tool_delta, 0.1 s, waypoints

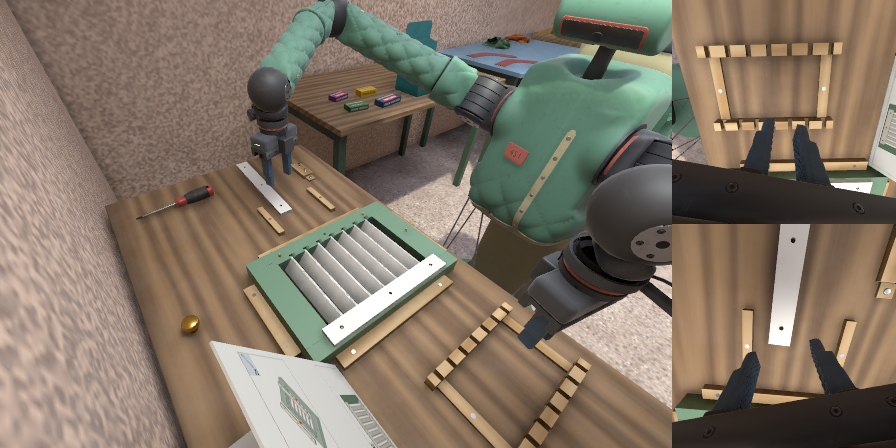R -134 427 662, 0 100 -1, 55 1 84, 55. L 281 373 207, 0 100 0, -92 0 -40, 22. Camera 532, 2 67 75, 100 -3 0

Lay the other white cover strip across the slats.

R561520499500501518500 L500500500500500501500
